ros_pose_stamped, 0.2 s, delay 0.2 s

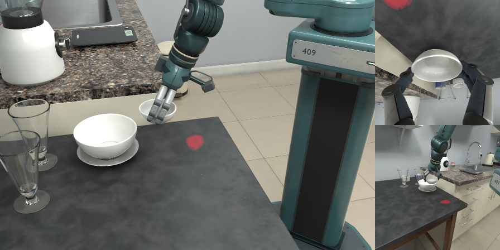R 432 -289 141, 19 -38 -91, 89 46 0, 76, tips 0 -47 122, 10 43 123, -10 44 123. Camera 1064 180 565, -73 -45 -51, -53 85 0
pose: {position: {x: 0.4321, y: -0.2892, z: 0.1413}, orientation: {x: 0.510, y: 0.833, z: -0.112, w: 0.185}}
gripper: {position: 0.0758}
thumb: {thumb_x: 0.0000, thumb_y: -0.0468, thumb_z: 0.1220}
index: {index_x: 0.0097, index_y: 0.0429, index_z: 0.1230}
middle: {middle_x: -0.0097, middle_y: 0.0439, middle_z: 0.1230}

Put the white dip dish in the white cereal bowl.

pose: {position: {x: 0.4711, y: -0.3766, z: 0.1364}, orientation: {x: 0.566, y: 0.795, z: -0.130, w: 0.178}}
gripper: {position: 0.0611}
thumb: {thumb_x: 0.0000, thumb_y: -0.0346, thumb_z: 0.1222}
index: {index_x: 0.0097, index_y: 0.0320, index_z: 0.1230}
middle: {middle_x: -0.0097, middle_y: 0.0329, middle_z: 0.1230}
